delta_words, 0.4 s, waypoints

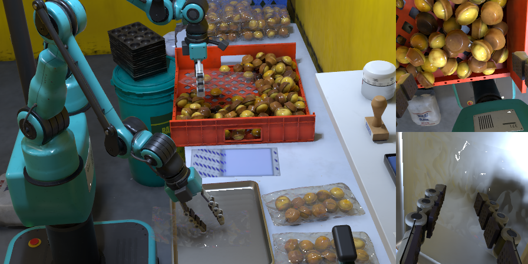R -26 1135 1291, 44 90 0, -90 44 0, 44. L -45 1015 1785, 0 100 0, 6 0 -100, 116. Camera 1919, -3 55 83, 100 5 0

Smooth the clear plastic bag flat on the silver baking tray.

R left 3 away 15 ccw 38 close 1 L right 0
